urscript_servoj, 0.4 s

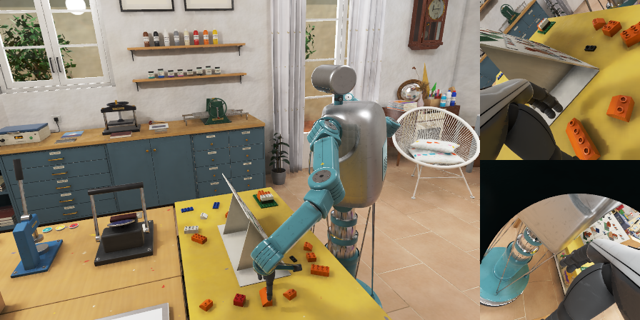R joints -53 41 89 136 129 -115 -74, 102 -398 290, 1 0 -100, 0 100 0, 96, tips 15 -12 123, 21 106 124, 4 106 125. L joints 129 117 -143 49 127 -83 -125, 109 659 54, 0 0 -100, -60 80 0, 76, tips 16 -1 124, 21 -92 125, 4 -92 125. Torso joints 337. Base. Camera -236 1358 756, 49 -81 -33, -87 -50 -5
servoj([-0.9269, 0.7088, 1.5502, 2.3770, 2.2513, -2.0157, -1.2858]) # right
rq_move(0) # right
set_thumb([0.015, -0.012, 0.123]) # right
set_index([0.021, 0.106, 0.124]) # right
set_middle([0.004, 0.106, 0.125]) # right
servoj([2.2451, 2.0426, -2.4917, 0.8537, 2.2250, -1.4463, -2.1892]) # left
rq_move(54) # left
set_thumb([0.016, -0.001, 0.124]) # left
set_index([0.021, -0.092, 0.125]) # left
set_middle([0.004, -0.092, 0.125]) # left
set_torso([0.337])
set_base([0.000, 0.000, 0.0000])

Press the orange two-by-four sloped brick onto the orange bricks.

servoj([-0.9269, 0.7091, 1.5495, 2.3779, 2.2507, -2.0146, -1.2851]) # right
servoj([2.3427, 2.0502, -2.5595, 0.7984, 2.1907, -1.4524, -2.2130]) # left
rq_move(53) # left
set_thumb([0.016, -0.002, 0.124]) # left
set_base([0.000, 0.000, 0.0002])
